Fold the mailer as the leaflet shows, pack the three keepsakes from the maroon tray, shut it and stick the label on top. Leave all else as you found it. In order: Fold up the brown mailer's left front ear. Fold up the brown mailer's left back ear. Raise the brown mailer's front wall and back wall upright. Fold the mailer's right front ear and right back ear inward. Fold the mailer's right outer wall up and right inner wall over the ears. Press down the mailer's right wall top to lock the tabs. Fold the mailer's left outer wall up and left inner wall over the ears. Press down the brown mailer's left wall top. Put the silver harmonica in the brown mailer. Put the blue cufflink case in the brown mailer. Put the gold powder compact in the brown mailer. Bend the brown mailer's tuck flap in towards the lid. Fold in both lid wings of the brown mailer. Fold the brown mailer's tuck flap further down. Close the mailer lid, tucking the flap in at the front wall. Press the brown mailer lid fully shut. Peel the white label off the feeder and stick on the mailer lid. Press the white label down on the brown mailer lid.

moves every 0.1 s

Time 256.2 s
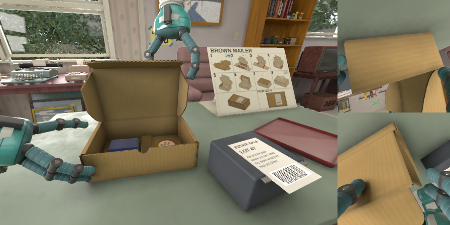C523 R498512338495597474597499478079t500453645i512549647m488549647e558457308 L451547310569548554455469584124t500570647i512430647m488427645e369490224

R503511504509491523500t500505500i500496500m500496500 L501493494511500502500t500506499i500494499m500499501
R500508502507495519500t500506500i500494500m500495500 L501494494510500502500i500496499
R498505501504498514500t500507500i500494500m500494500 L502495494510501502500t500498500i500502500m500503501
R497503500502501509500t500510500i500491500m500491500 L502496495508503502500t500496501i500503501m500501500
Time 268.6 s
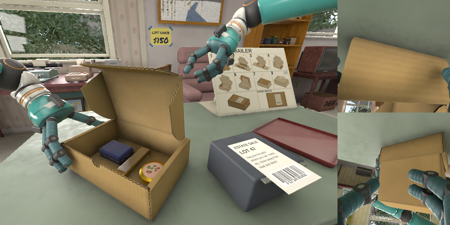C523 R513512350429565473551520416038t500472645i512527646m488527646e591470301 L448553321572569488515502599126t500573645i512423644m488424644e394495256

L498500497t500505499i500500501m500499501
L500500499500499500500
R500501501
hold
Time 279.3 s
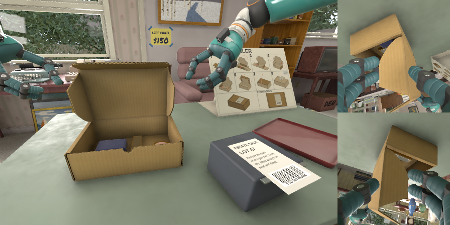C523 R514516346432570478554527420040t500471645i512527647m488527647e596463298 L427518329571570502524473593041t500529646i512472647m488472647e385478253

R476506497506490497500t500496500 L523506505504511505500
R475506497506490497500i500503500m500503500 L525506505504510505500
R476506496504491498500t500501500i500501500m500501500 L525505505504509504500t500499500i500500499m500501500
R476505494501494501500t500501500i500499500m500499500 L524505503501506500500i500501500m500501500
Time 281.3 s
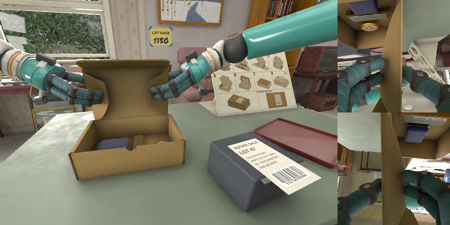C523 R487523342411543487521514403021t500481644i512518645m488520646e593479299 L453524334588544518487485598020t500518644i512482645m488480646e388495250

R499500503499502500500t500506499m500494499 L500500502499497499500t500494498i500504499m500508498
R499500502499502500500t500506498i500496499m500493498 L500500502t500494498i500504499m500508498
Rt500506498i500495499m500492498 L500500502499499500500t500493498i500504499m500508498
R500500501t500506498i500495499m500492498 L500500501499499500500t500493498i500505499m500507498
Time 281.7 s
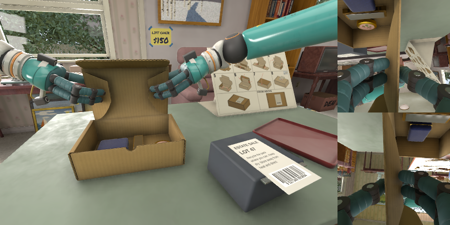C523 R487523343410543489518513402011t500486643i512513644m488516645e592478299 L453524335588543521483487598010t500513642i512487644m488485645e388495250

Rt500507498i500495499m500493498 Lt500493498i500506499m500508498
Rt500507498i500495499m500493498 Lt500493498i500506498m500508498
Rt500508498i500494499m500493499 Lt500492498i500507498m500508498
Rt500508497i500493498m500492498 Lt500491497i500508497m500508497
Rt500510496i500492497m500491497 Lt500490496i500508497m500509497
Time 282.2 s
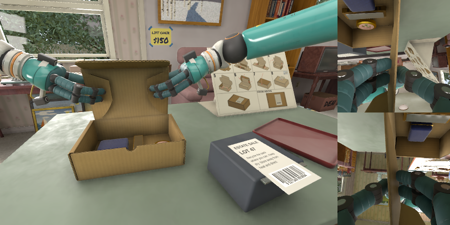C523 R487523343410543489518513402004t500490643i512510644m488512645e592478299 L453524335588543521483487598003t500510643i512490644m488489645e387495250

Rt500511495i500491497m500490496 Lt500489495i500510496m500510496
R501500500t500512495i500490497m500489496 L500500500500501500500t500488495m500511496
R501500499500499500500t500509496i500492497m500491497 L499500499500501501500t500491496i500508497m500508497
R501500498501498499500t500503499i500498499m500497499 L499500498501502502500t500497499i500502499m500503499
R502500498501498498500t500500499i500501500m500501500 L499500498t500501500i500499500m500499500
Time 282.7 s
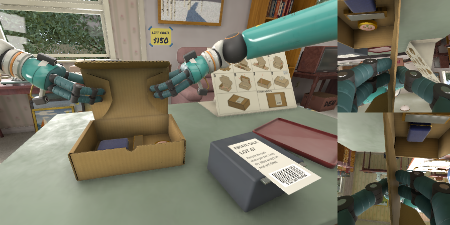C523 R487523342411544488519513403004t500489644i512510645m488512645e592478300 L453524335588544519485486598003t500510643i512490644m488489645e387494250

R502500499501498499500t500499500i500502500m500502500 L499500498500502501500t500502500i500498500m500498500
R502500499501498499500t500501499i500500499m500500499 L499500498500502502500t500499500i500500499m500500499
R502500498501498499500t500500499i500501499m500500499 L499500498501502502500t500500499i500500499m500500499
R502500498501498498500t500498499i500503499m500503499 L499500498501502502500t500502499i500497500m500498500
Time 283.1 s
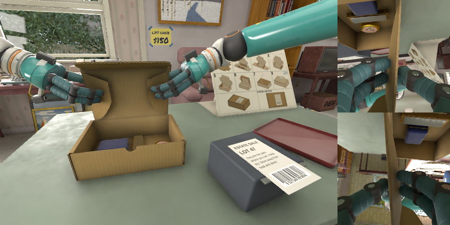C523 R488523342412546486522514404009t500487644i512512645m488514645e592477300 L452524334587546517488485598009t500513644i512488644m488486645e387493250

R502500498501497498500t500492501i500508501m500507501 L498500498500503502500t500508500i500491501m500493500
R503499499501496499500t500492501m500507501 L498500498500504502500t500508501i500491502m500494501
R503499499502495499500t500489501i500509502m500509501 L498500498501505502500t500512502i500491502m500491501
R503499500502494498500t500491501i500507501m500509500 L497499498501506502500t500507501i500494501m500491501
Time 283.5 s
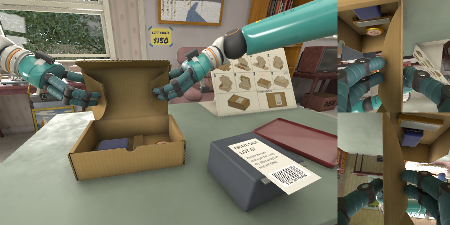C523 R489522341414548482528516405027t500477645i512520646m488523646e591477300 L451525333586549513494484599027t500523645i512479646m488478646e388492252

R503500500502493497500i500507501m500509500 L497499498501507502500t500505500i500494500m500490500
R504500499502493498500t500496501i500507501m500509500 L496499499501507503500t500504500i500495500m500491500
R506499500502494498500i500505500m500507500 L494499499502506504500t500504500i500495500m500492499
R509498501503494497500 L492499498502506504500m500495500
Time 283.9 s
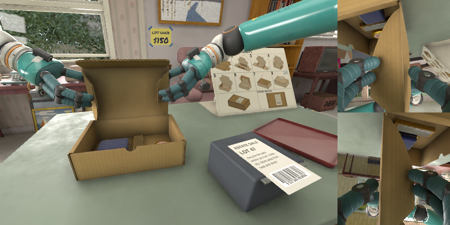C523 R491522341417551476537517409042t500471646i512527647m488533646e589476301 L450524332586552506504482598041t500528645i512474646m488468646e391490255

R512498502504494496500t500499500m500501500 L488499497502506504500m500499500
R516498503504495496500t500501499i500499500m500497500e502489500 L484498497502505505500t500499500i500501500m500503500
R521496504503498497500m500496500 L479495497502502504500m500504500
R525492505503502498500t500503500i500498500m500495500 L475492496502498503500t500497500i500503500m500505500
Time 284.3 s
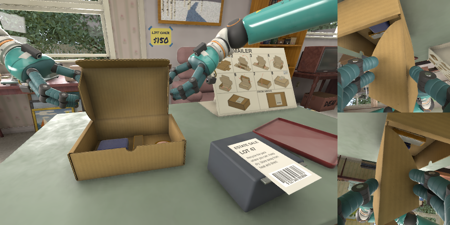C523 R499521342422557474545521413043t500471645i512528646m488533646e591472301 L442523331582557501513479597043t500529645i512472646m488467646e390487255

R531488505503504498500i500498500m500495500 L469488495502496502500m500504500
R535485505502504499500m500495500 L464485494502495502500m500505500
R532486505502504499500i500500501m500500501 L468486493501496502500t500500501i500500501m500500501
R526489504501504499500t500504499i500497500m500498500 L475488494501497501500t500496500i500503500m500503500
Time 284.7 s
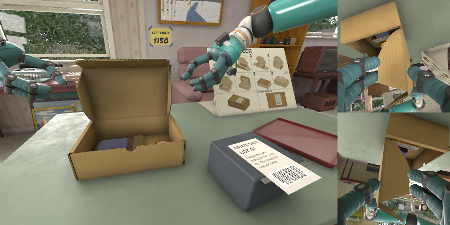C523 R513515345422560481540523411038t500473646i512526647m488529647e601467296 L428517328580560508507477597038t500527645i512474646m488471647e382483249

R514493502t500499500i500499500m500498500 L487493497t500500501i500500501
Rt500499500 Lt500501500i500499500
Ri500501500m500498500 Li500499500
L500500500
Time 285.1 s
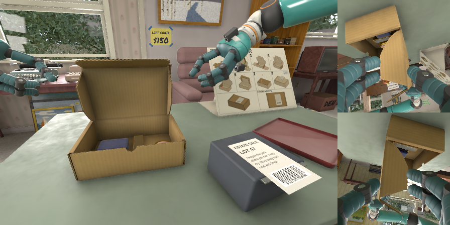C523 R516514345422560482538523411036t500473645i512525647m488527647e603465294 L425516328579560510506476597037t500527646i512474647m488473646e381482247

R500500500 Lt500504500i500496500m500496500
Lt500512500i500487500m500488500
Lt500520500i500480500m500480500
Lt500525500i500475500m500475500
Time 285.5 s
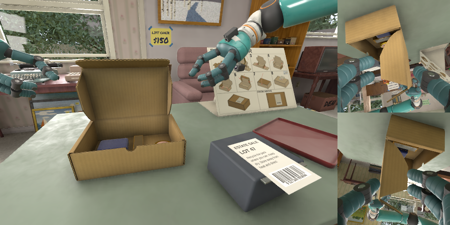C523 R516514345422560482538523411036t500473645i512526647m488526647e603465294 L424516327579560510506476597059t500539646i512463647m488463647e381482247

Lt500525500i500473500m500473500
Lt500527500i500475500m500474500
Lt500524497i500473495m500473496
Lt500525490i500473489m500474489
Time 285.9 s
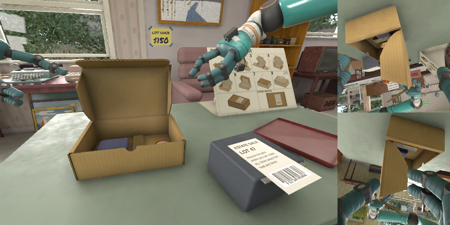C523 R516514345422560482538523411036t500473645i512526647m488526647e603465294 L424516327579560510506476597126t500572646i512430647m488429647e381482247

Lt500524485i500472485m500473485
Lt500523483i500476485m500477485
Lt500517487
Lt500508493
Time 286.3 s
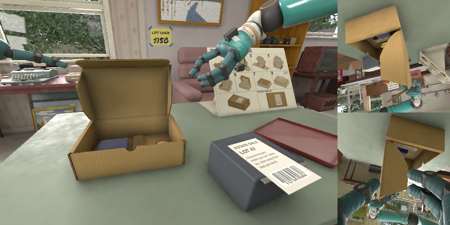C523 R516514345422560482538523411036t500473645i512526647m488526647e603465294 L424516327579560510506476597126t500597630i512402632m488402632e381482247

R500499500t500496500i500504500m500504500 L500502499499499500500
R499492500499502496500 L501511494497496499500
R497483499498505492500t500496500i500504500 L502521488494493499500
R495477499497507488500t500496500i500504500m500504500 L503530482491491498500
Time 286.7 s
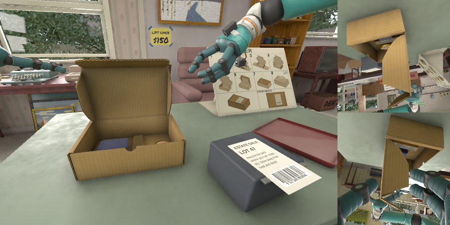C523 R516510345425564484536520409043t500469645i512530647m488529647e603462294 L425520325579560511500481598126t500602626i512398629m488399629e378484243

R495474499496509486500t500496500i500504500m500504500 L506536479489489497500m500501500e488512477
R494471499495509485500t500495500i500505500m500505500 L510539481489489496500t500497502i500502502m500503502
R492470498495509485500 L514538485491491496500t500497503i500504503m500503502
R487474498495508486500t500495500i500505500m500505500 L521537491494494496500t500498502i500502502
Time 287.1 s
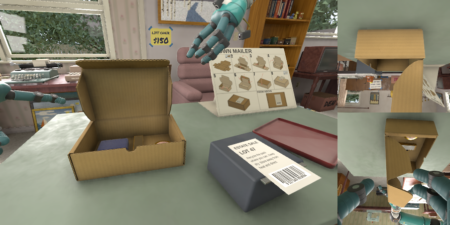C523 R513498344439578488526506404053t500464645i512534647m488534647e599451295 L429537317580558514484497599126t500600627i512399630m488402631e375491235

R483478497495506487500 L526533497497497496500t500494504i500505503m500505504
R478484496496504489500t500495500i500505500m500505500e472482510 L527528502499498497500t500496503i500503501m500504502
R474488496496502492500m500504500e470485510 L525522504500499497500t500495504i500503501m500505502
R470491495496501494500t500495500i500505500m500506500 L520515504t500497503i500504502m500504502
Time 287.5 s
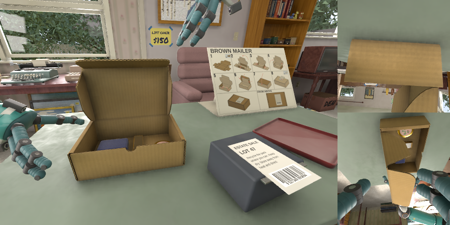C523 R504491342452587487520496402063t500459645i512539647m488539647e587443299 L441549317583553515481501598126t500595631i512404633m488407634e379500237

R468494495496500494500m500504500 L515510503t500497503i500505503m500503502
R468495495496499494500t500495500i500506500m500505500 L512506502t500497503i500505503
R467495495496499495500i500504500 L510504502i500502501m500503502
R467495494496500495500t500495500i500506500m500505500 L508503502i500502501m500501501
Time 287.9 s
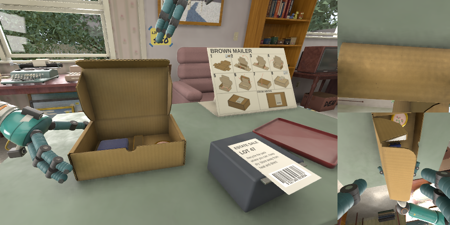C523 R492488340459589481520489403072t500455645i512544647m488544647e571441303 L446553318583553515481501598126t500592635i512409635m488409636e382502238

R467495494496500495500i500504500 L507503501t500497502i500504503m500503502
R468495495497499495500t500495500i500505500m500506500 Lt500496503i500503502
R468496495497499495500t500496500 Lt500496503i500503502m500504503
R471499495497500495500 Lt500489507i500510506m500511507
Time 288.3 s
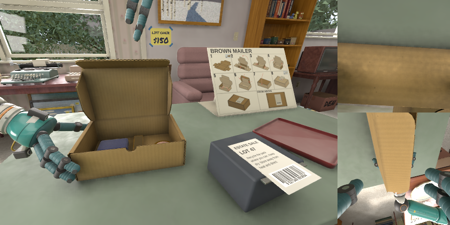C523 R476486337468591475519481404084t500449645i512550647m488550647e553440304 L448553318583553516481501598126t500588638i512412638m488413638e382503239

R475505495497500496500 Lt500497502i500502501m500502501
R481510497498500497500 Lt500492503i500505502m500505502
R486516498498500498500 Lt500488505i500507503m500509504
R492523499499500499500 Lt500487506i500508504m500511505
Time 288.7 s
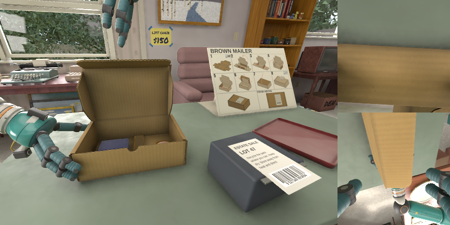C523 R467490335472592472518476405086t500448645i512551647m488551647e540443304 L448553318583553516481501598126t500583640i512418640m488415639e382503239

R497528499 Lt500488505i500509504m500513505
R500527499 Lt500487505i500509504m500513505
R500526500500500500500 Li500509504
R500522500
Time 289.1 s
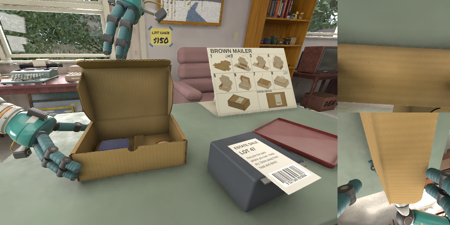C523 R466502335473592472518476405086t500448645i512551647m488551647e541449305 L448553318583553516481501598126t500582640i512418641m488416640e382503239

R500519500 Li500510504m500511506
R500511500
hold
hold
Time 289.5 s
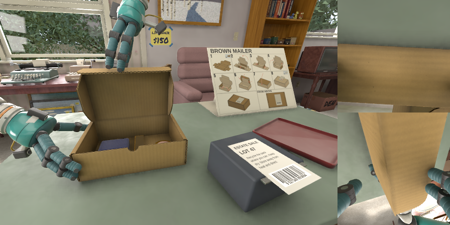C523 R466507335473592471518476405087t500448645i512553647m488551647e541452306 L448553318583553515481501598126t500582640i512419641m488416640e382503239

R501500498t500504500i500495500m500496500
R502501495500499500500t500507500
R502502492t500506500i500495500m500495500
R502502491499500500500t500502500i500495500m500495500
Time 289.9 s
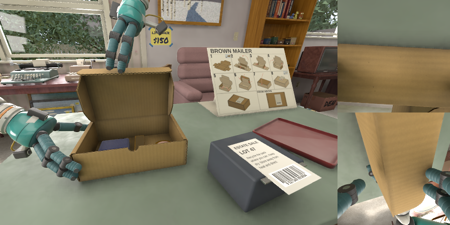C523 R467508333473592471519476405078t500453645i512549646m488548647e543451306 L448553318583553515481501598126t500582640i512419641m488416640e382503239

R503502490499499500500i500495500m500495500e507495500
R503502490499499500500t500501500i500495500m500495500
R503504488498499500500i500495500
R503507486496500500500t500499500i500498500m500499500
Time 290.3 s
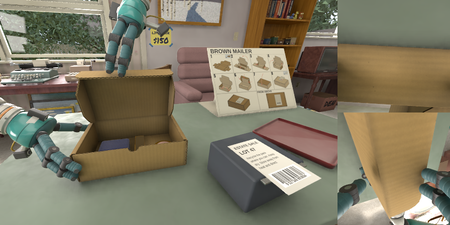C523 R468509328474591469520473406072t500454645i512544646m488542647e547450306 L448554318583553515481501598126t500582640i512419641m488416640e383503239

R504509484496500500500t500505500i500495500m500496500 Lt500489505m500513505
R504512482496500499500t500499500i500503500m500504500
R503514482499500500500
R503515484503500501500t500497500i500505500m500505500
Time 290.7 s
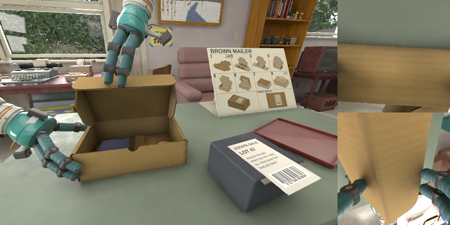C523 R470514321474590465519469407073t500454645i512545646m488544647e551451307 L448554318583553516481501598126t500583640i512419641m488417640e383503239

R503516486509499501500t500498500i500502500
R503517487514499501500
R502516488516500502500
R502515490515500503500
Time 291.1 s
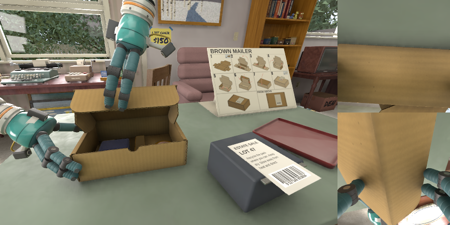C523 R471521315472594483520488403078t500452645i512547646m488546647e557447306 L448554318583553516481501598126t500583640i512419641m488417640e382503239

R501509494509500502500 Li500511504m500511505
Ri500499501
R500501500i500498501
Rt500501501
